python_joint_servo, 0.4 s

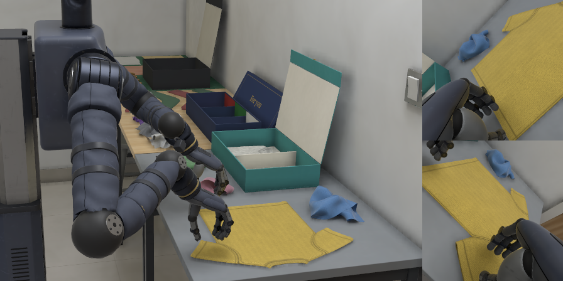R joints -11 50 -33 141 7 -71 46, 329 -186 855, 0 0 -100, 98 21 0, 34, tips 14 23 124, 21 71 125, 4 71 125, -12 72 122, -28 74 109. L joints 42 33 -82 126 10 -88 76, 393 50 859, 0 0 -100, -99 17 0, 30, tips 15 -25 124, 21 -69 126, 4 -70 125, -12 -70 122, -27 -72 109. Torso joints 742. Base. Camera -38 -1567 1556, 25 92 -31, 97 -25 2
right.servo_j([-0.188, 0.874, -0.568, 2.467, 0.121, -1.244, 0.796])
right.gripper.move(0.034)
right.move_thumb(0.014, 0.023, 0.124)
right.move_index(0.021, 0.071, 0.125)
right.move_middle(0.004, 0.071, 0.125)
right.move_ring(-0.012, 0.072, 0.122)
right.move_little(-0.028, 0.074, 0.109)
left.servo_j([0.735, 0.581, -1.432, 2.203, 0.182, -1.540, 1.328])
left.gripper.move(0.030)
left.move_thumb(0.015, -0.025, 0.124)
left.move_index(0.021, -0.069, 0.126)
left.move_middle(0.004, -0.070, 0.125)
left.move_ring(-0.012, -0.070, 0.122)
left.move_little(-0.027, -0.072, 0.109)
torso.move(0.742)
base.move(0.000, 0.000, 0.000)

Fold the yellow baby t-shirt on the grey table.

right.servo_j([-0.227, 0.872, -0.579, 2.469, 0.076, -1.226, 0.809])
right.move_thumb(0.015, 0.022, 0.124)
right.move_middle(0.004, 0.072, 0.125)
right.move_ring(-0.012, 0.073, 0.122)
left.servo_j([0.712, 0.575, -1.450, 2.188, 0.149, -1.526, 1.339])
left.move_thumb(0.015, -0.024, 0.125)
